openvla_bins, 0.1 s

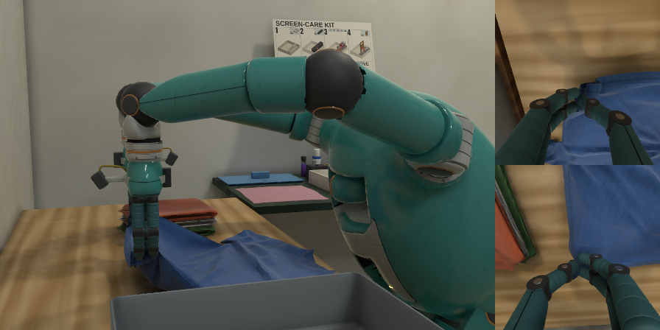R -226 104 1137, 1 99 15, 24 14 -96, 0, tips 0 -5 146, 12 8 147, -12 7 147. L -166 136 901, 0 99 14, -17 -14 98, 0, tips 0 8 146, 12 -5 148, -12 -5 147. Base. Camera 357, 0 -99 -14

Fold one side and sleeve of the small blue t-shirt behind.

128 128 128 128 128 128 0 128 128 128 128 128 128 128 128 128 128 128 128 128 128 128 0 128 128 128 128 128 128 128 128 128 128 128 128
